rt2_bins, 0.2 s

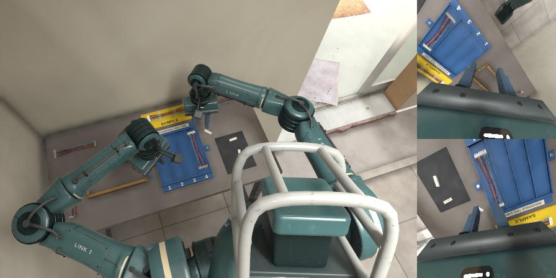R 513 16 879, -23 7 -97, 15 99 4, 31. L 368 200 960, -1 0 -100, -63 78 1, 46. Base. Camera -9 159 1812, 44 -14 -89, -30 -95 1

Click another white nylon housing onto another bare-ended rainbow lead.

0 127 126 130 127 127 125 183 130 131 129 128 128 130 149 128 128 128
